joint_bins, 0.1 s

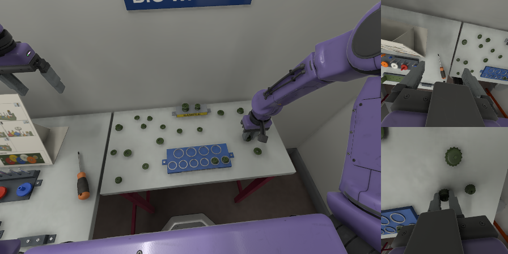R joints 134 9 -2 111 -6 -27 11, 453 -286 21, 0 0 -100, 1 -100 0, 23. L joints 151 -4 -27 86 41 -83 -5, 521 386 292, 0 0 -100, 0 -100 0, 94. Torso joints 733. Base. Head -6 57. Camera 120 -7 636, 55 -6 -83, -10 -99 0

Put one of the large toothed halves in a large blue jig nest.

136 126 129 133 130 125 131 0 128 128 128 128 128 128 128 255 128 128 128 128 128 128
